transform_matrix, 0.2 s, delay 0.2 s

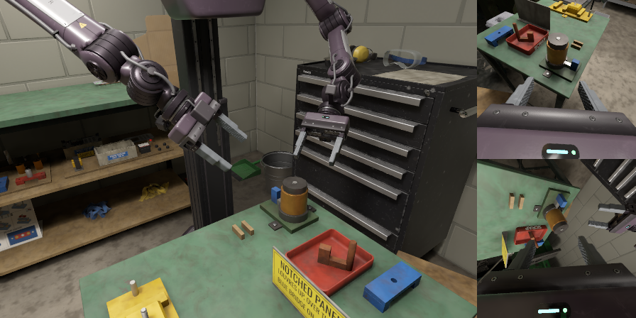R 405 -201 951, 46 58 -67, -48 80 37, 75. L 429 22 877, 35 -76 -55, -91 -41 -1, 78. Base. Camera 860 -488 1197, -75 49 -44, 57 82 -4
right matrix: -0.750 -0.475 0.459 0.405 -0.150 0.799 0.582 -0.201 -0.644 0.368 -0.671 0.951; gripper: 0.075
left matrix: 0.222 -0.912 0.346 0.429 -0.504 -0.411 -0.760 0.022 0.835 -0.006 -0.550 0.877; gripper: 0.078
base: 0.000 0.000 0.000

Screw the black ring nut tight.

right matrix: -0.743 -0.479 0.467 0.407 -0.149 0.799 0.583 -0.201 -0.652 0.364 -0.665 0.951
left matrix: 0.222 -0.912 0.346 0.430 -0.503 -0.411 -0.760 0.022 0.835 -0.005 -0.550 0.876
